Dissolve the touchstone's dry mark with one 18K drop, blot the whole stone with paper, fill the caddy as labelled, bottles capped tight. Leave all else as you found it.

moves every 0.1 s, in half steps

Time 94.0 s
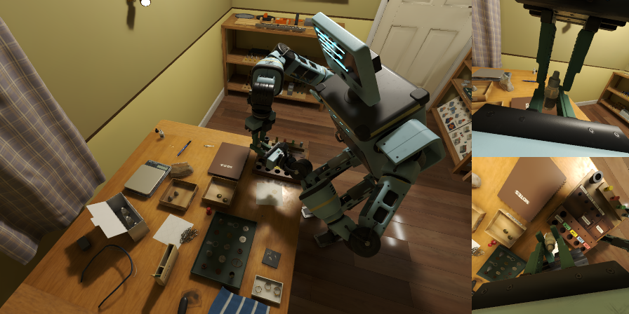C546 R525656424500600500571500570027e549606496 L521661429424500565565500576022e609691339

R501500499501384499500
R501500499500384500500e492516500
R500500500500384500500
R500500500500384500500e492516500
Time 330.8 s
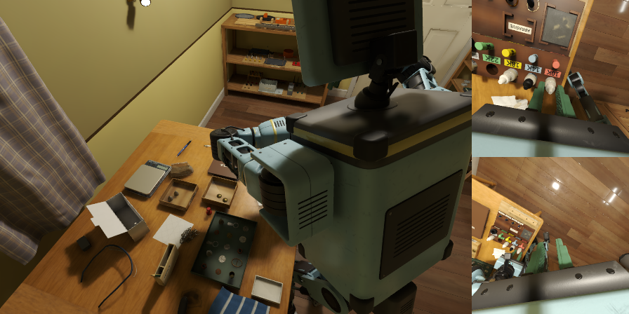C546 R604624472500600500590500544023e672603463 L570690413500600500596500471023e494634398

L500486500
L497472500
L496458499
L491446497500496500500
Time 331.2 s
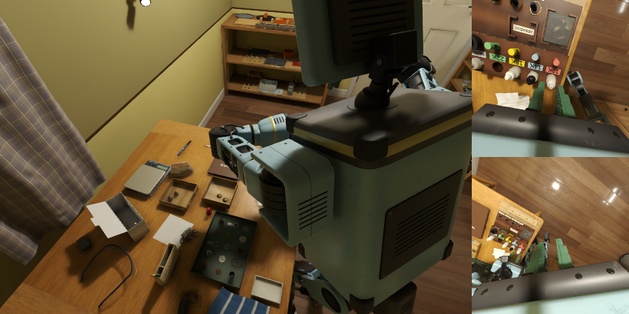C546 R604624472500600500590500544023e672603463 L570684413500600500596500471023e493632399

L486436495500492500500
L471436492500488500500
L453442491500486500500
L429458493500484500500
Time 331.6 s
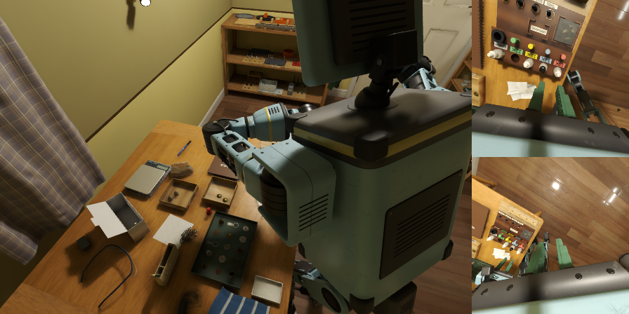C546 R604624472500600500590500544023e672603463 L563671412500600500598500479023e487626398

L404476497500482500500
L387490497499480501500
L377498496499478501500e407482415
L377500496500478500500e413480406
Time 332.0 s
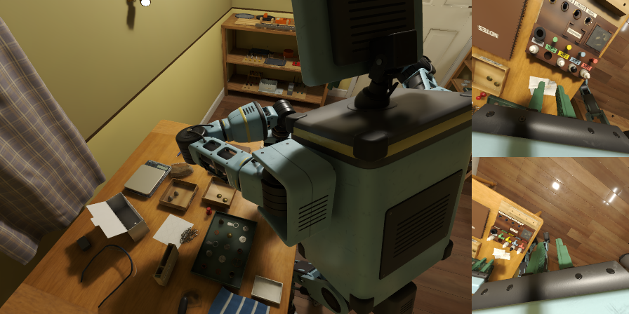C546 R604624472500600500590500544023e672603462 L540668411500600500600500493023e468622383

L378500498500478500500
L378500492499478501500
L381500481500480500500
L384500465500480500500
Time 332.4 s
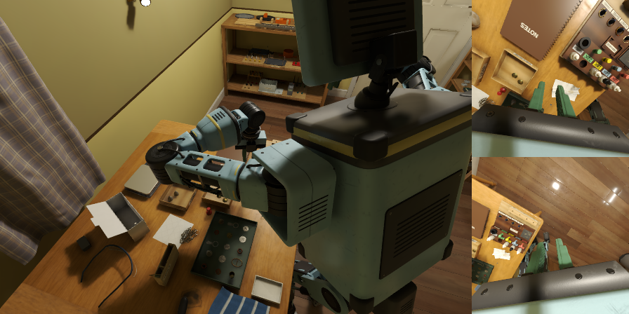C546 R604624472500600500590500544023e672603463 L514668409501600500600499510023e453619360

L391500449500480503500
L397500441500480503500
L395500436500480500500e480468370
L395500434500482500500e491464370
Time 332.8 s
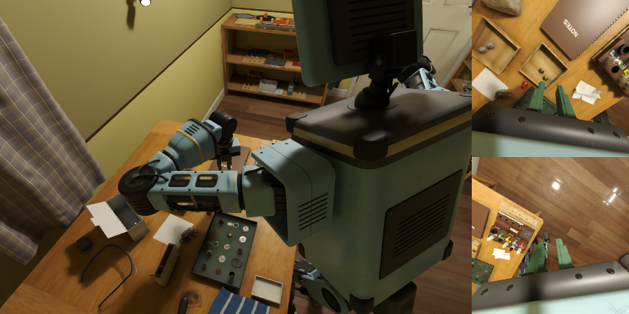C546 R604624472500600500590500544023e672603463 L493668399500600500597500523023e446614333

L395500434499482501500
L396500435499480501500
L394500435500480500500
L392498439500480500500
